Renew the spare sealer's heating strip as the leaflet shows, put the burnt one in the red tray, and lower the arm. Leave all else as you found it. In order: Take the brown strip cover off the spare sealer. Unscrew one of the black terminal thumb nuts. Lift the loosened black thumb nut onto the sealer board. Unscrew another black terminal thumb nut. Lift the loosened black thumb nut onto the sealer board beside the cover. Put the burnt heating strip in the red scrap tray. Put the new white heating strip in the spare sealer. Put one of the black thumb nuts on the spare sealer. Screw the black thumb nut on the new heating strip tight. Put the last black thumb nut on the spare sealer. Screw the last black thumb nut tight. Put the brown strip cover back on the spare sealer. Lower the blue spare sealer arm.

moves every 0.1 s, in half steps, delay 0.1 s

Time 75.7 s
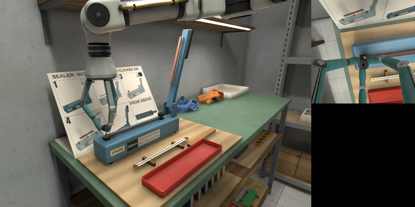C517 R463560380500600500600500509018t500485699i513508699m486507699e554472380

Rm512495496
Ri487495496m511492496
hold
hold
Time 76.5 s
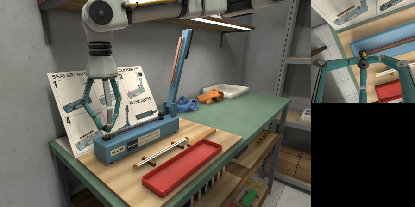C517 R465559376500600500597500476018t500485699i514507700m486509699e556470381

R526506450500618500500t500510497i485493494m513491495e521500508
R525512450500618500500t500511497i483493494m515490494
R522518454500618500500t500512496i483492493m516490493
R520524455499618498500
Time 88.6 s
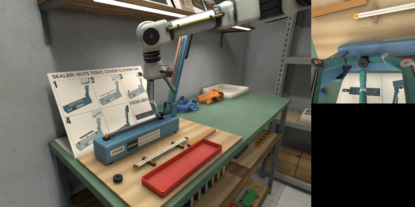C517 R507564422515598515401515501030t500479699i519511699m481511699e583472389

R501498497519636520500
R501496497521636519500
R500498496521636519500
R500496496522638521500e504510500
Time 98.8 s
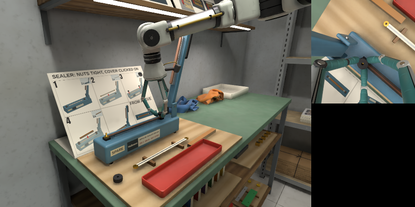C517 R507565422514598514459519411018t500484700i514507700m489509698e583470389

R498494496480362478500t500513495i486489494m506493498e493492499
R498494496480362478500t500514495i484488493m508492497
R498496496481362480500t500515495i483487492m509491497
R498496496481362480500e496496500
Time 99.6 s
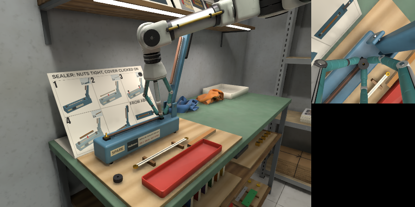C517 R507565422515598514588494454017t500486699i513509700m488509698e582469389

R498498496492446492500
Ri484485492m510489496
hold
hold
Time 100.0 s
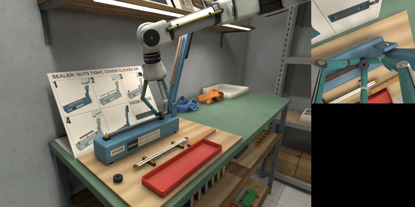C517 R507565422514598514598488486017t500486699i513509700m487510699e582468388

hold
R500496496502504499500t500507498i491491496m505494498
R500494496503516501500t500501500i499499500m501499500
R500492496508554508500t500499500i501500500m499500500
R500488496514596513500t500498500i501501500m499500500
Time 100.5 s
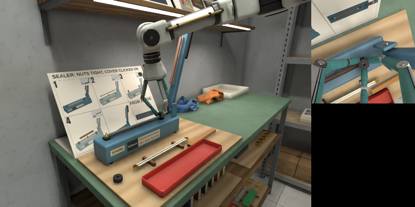C517 R507565422515598514597488481020t500485699i514510701m487511699e582468388

R501490497520626517500t500498500i501501499m498500500
R501492497521638519500t500498500i501501499m498501500e500504500
R501496497522640521500t500496500i504503499m496501500e498504501
R501496497522642521500t500496500i503501499m497500500
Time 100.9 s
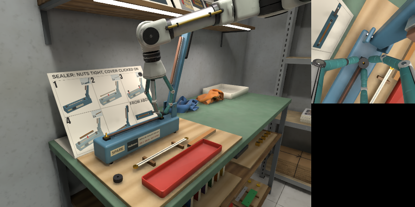C517 R506564422515598514553504416026t500482700i517511700m484512699e582468389

R500496496522642521500
R500498496522642521500e498510501
R501496497522642521500i500499500
R501496497522642521500
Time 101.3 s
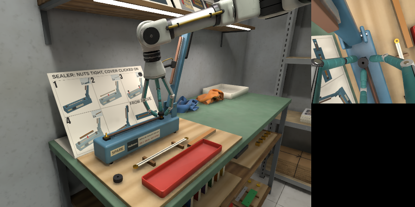C517 R507564422515598514483517403030t500479700i519512700m482511699e583470389

R501496497522642521500m499500501e500506500
R500498496522642521500
R500498496522642521500
R500498496522642521500e500508500
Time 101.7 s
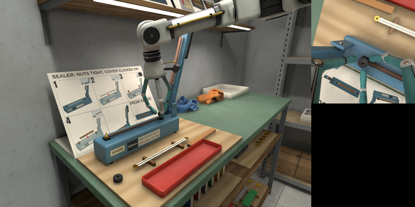C517 R507564422515598515411519459031t500479700i519511700m481511700e583471389

R501496497522642521500
R501496497522642521500
R499496498522642521500e502510499
R501496497522642521500
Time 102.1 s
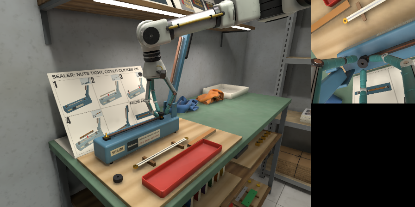C517 R507564422515598515409508541031t500479700i519511700m481511700e583472389

R501496497522642521500e502508499
R501496497522642521500
R501498497522642521500e502508499
R501498497522642521500
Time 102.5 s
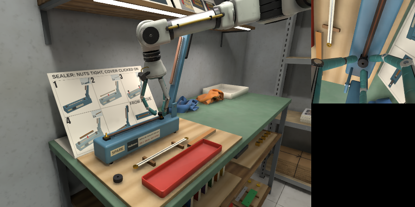C517 R507563422515598515459493591030t500479700i519511700m481511700e583473389

R498496496522642521500
R500496496522642521500e502510499
R500502496522642521500
R501506497522634521500
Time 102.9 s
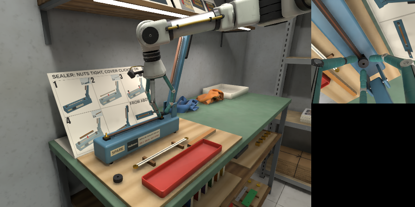C517 R507563422515598514541481589030t500479700i519511700m481511700e584475389

R501504497517596514500
R501502497509552507500
R501498497503520503500
hold
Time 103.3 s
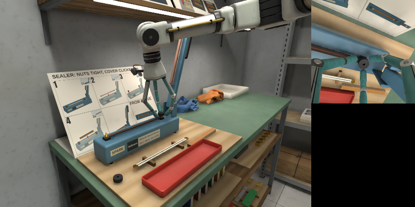C517 R507564422515598515581479555030t500479699i519511700m481511700e584477389

Rt500499500
hold
R498498496500498500500t500505500i495497500m505497500
R498498496500496500500t500504500
R498498496500494500500t500505500i495497500m505497500
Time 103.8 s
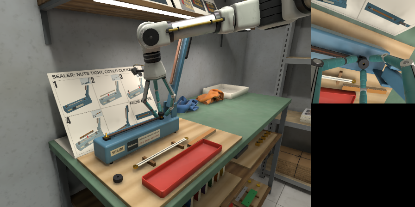C517 R507564422515598514581480554028t500480699i518510700m482511700e584477389

R501496497499494498500t500505500i499500499m501499499
R501496497496468495500i500500499m501499499e498492501
R501498497489426489500t500501500i496498499m504497499
R501498497482388484500t500505498i490493497m511494497
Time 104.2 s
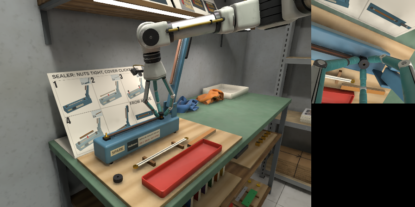C517 R507565422515598514577479560021t500485700i516510699m484509700e584477389

R501500497481366480500t500510496i485490495m518492494e494492501
R500500496478358479500t500512495i484489494m519492493
R500500496478356479500t500510496i487491495m516494494
R501498497478356479500t500507498i491492497m515495495e494490501
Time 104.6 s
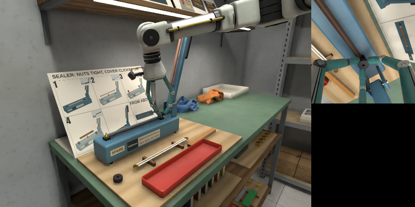C517 R507565422515598515507484598018t500486699i513509699m485507700e584475389

R501496497477354477500m515496495
R501496497477354477500t500508498m516496495
R500496496477354477500m515496495
R500496496478356479500e494492501
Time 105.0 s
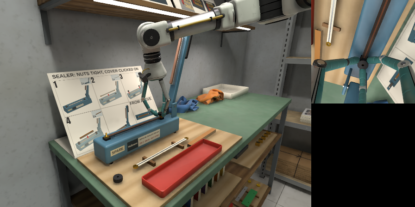C517 R507565422515598514437498578019t500485699i513508699m485507700e583473389

R498496496478356479500
R498498496478356479500
R498500496480354478500i493493498e491492499
R501500497480354478500
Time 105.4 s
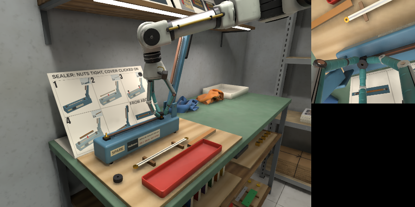C517 R507565422514598514401514504018t500484700i513507699m486507700e583472389

R500500496479354476500t500512495i491493497
R501498497477356482500t500513495i489493496m515495495
R504498498473356492500t500515495i487492496m516494495e517498504
R504496500471358493500t500514495m515494496
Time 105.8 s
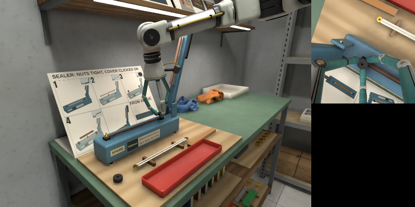C517 R507565422514598514434520427018t500484700i514506699m487507699e583471389

R504496498477358488500i486493496m513494496
R501500497486358487500i484492494m513491495e498496501
R501500497485356491500
R504496498485382496500
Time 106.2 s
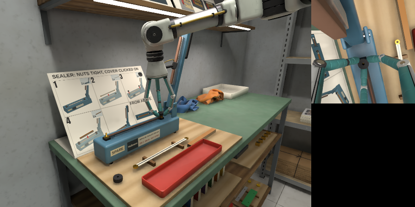C517 R507565422510599510511509401018t500485699i515507699m488509699e585470389

R502492499488426498500i484492494m513490495
R501486497
R501478497t500511496i487493495m510490496
R498474496505498496500t500509497i489494496m508492497
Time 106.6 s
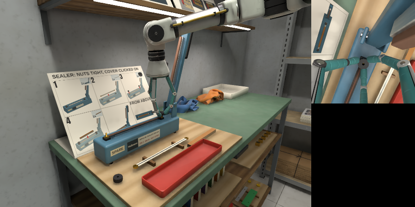C517 R507564422508599507560501420018t500485699i514507699m487509699e587469389

R498472494512500488500
R495478493515500485500m510492496
R495486493512500488500i490493497
hold
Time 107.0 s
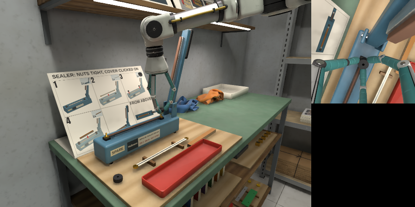C517 R507560422513598513560503420018t500485699i514508699m486508700e584467389

hold
R501496497
Ri489493496m512492496
R504496494t500510497i489492495m512492495
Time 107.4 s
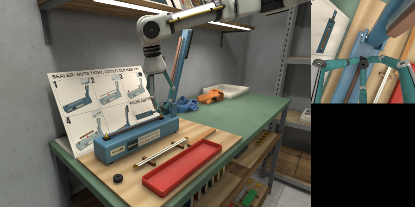C517 R507560422515598515560503420018t500485699i514508700m486508700e583467389

R521496478499508503500i488492495
R545498457498516505500m513491495e559498505
R575500436498526510500
R597504426497534512500
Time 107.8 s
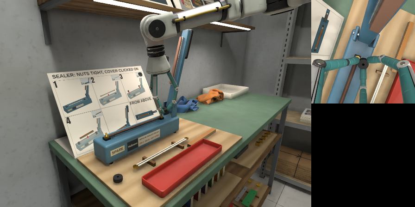C517 R513560416513598513554504416018t500485699i513508699m486508700e592467389

R615516434495540513500e641510494
R626530449493542514500t500511496i488491495e646514486
R631544470493542514500t500512496i486490494m515490494e642518476
R633554487492542512500
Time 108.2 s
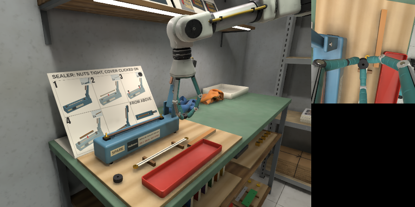C517 R530563408508599509535505406018t500485699i513508699m486508700e609468389

R633558496491542510500
R630560499491540510500
R614560502491536508500t500510497i489492496m512491495
R593560499492528508500t500508497i491493496m510492496
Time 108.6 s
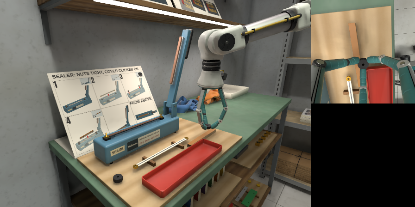C517 R552573407502600503511502401018t500485699i513508699m486508700e632472383

R558556499495518504500
R530548498t500509497
R508530499
R501514497
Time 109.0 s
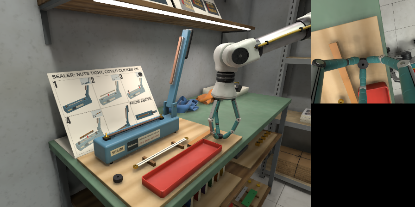C517 R561584407500600499501499400018t500485698i513507699m486507700e641474379

R501504497502500499500
hold
hold
hold
